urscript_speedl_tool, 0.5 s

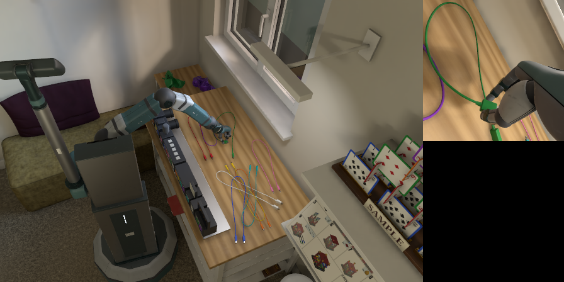R 142 1508 1338, 12 98 -14, 77 -1 63, 9, tips 12 26 124, 17 56 125, 6 44 64. Base. Camera 2351, 3 75 66, 100 -4 0

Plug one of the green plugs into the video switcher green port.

speedl(in_tool([0.029, 0.016, 0.078, -0.02, -0.08, -0.13]), a=5)
rq_move(255)
set_thumb([0.000, 0.000, 0.000])
set_index([0.000, 0.000, 0.000])
set_middle([0.000, 0.000, 0.000])
set_base([0.000, 0.000, 0.000])
